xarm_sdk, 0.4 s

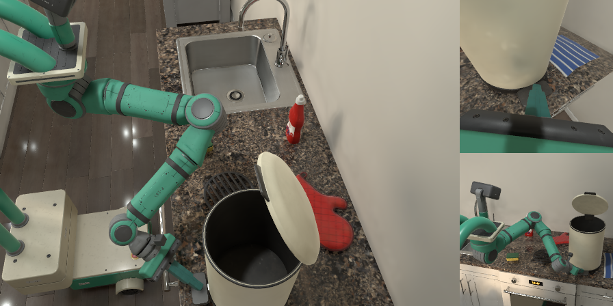R 366 -553 959, 65 -47 -60, -59 -81 0, 0. Camera 392 -928 2085, 10 59 -80, 99 -17 1
arm.set_servo_cartesian([366.1, -552.7, 959.4, 179.7, -53.0, -35.7])
arm.set_gripper_position(0)

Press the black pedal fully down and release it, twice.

arm.set_servo_cartesian([366.3, -551.9, 972.9, 179.8, -52.9, -35.7])
arm.set_gripper_position(2)
